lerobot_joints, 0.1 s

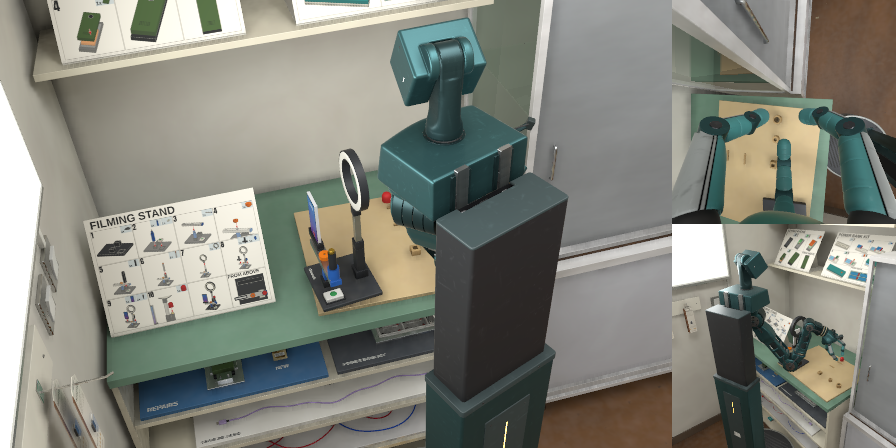R joints 63 27 137 3 -101 163, 272 -410 296, 6 -45 -89, -63 67 -38, 41, tips 0 -29 153, 25 15 153, -25 14 153. Torso joints 685. Base. Camera -764 691 1375, 66 -39 -64, -56 -83 -7
{"j1.pos": 62.6, "j2.pos": 27.4, "j3.pos": 137.1, "j4.pos": 2.6, "j5.pos": -100.8, "j6.pos": 163.4, "grip.pos": 28, "thumb_x.pos": 0.0, "thumb_y.pos": -29.1, "thumb_z.pos": 152.8, "index_x.pos": 25.1, "index_y.pos": 14.5, "index_z.pos": 152.8, "middle_x.pos": -25.0, "middle_y.pos": 14.4, "middle_z.pos": 152.8, "t1.pos": 684.9, "forward.pos": 0.0, "left.pos": 0.0, "turn_left.pos": 0.0}

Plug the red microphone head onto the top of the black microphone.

{"j1.pos": 62.5, "j2.pos": 28.0, "j3.pos": 137.3, "j4.pos": 2.5, "j5.pos": -101.6, "j6.pos": 163.5, "grip.pos": 28, "thumb_x.pos": 0.0, "thumb_y.pos": -29.1, "thumb_z.pos": 152.7, "index_x.pos": 25.2, "index_y.pos": 14.7, "index_z.pos": 152.7, "middle_x.pos": -25.0, "middle_y.pos": 14.6, "middle_z.pos": 152.8, "t1.pos": 660.3, "forward.pos": 0.0, "left.pos": 0.0, "turn_left.pos": 0.0}
